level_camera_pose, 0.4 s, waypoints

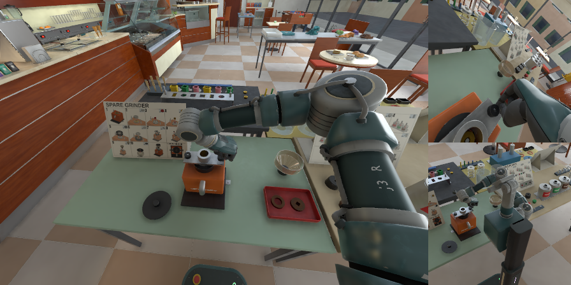R 36 439 341, 2 100 -1, 96 -1 27, 0, tips 9 53 115, 17 53 123, 7 45 63, -10 43 56, -22 42 51. Base. Head 6 46. Camera 636, 0 72 69, 100 0 0
R509610335502600499596499527000t500500500i500500500m500500500r500500500l500500500 B500500500 E500500

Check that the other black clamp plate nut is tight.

R507609336500600500592500539032t504458508i500524505m500498510r500498508l501497508 B499500501
